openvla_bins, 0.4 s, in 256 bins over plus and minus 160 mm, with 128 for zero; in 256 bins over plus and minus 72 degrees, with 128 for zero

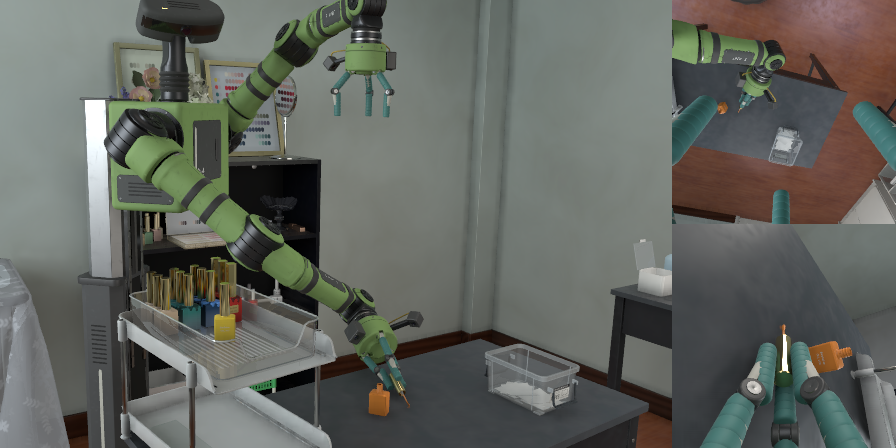R 110 288 1241, 29 49 -82, 12 -87 -48, 14. L 58 -223 1398, -2 99 17, 21 -16 96, 102. Camera 520, 2 -99 -17

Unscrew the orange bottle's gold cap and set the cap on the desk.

128 130 128 128 128 128 82 128 128 128 128 128 128 255
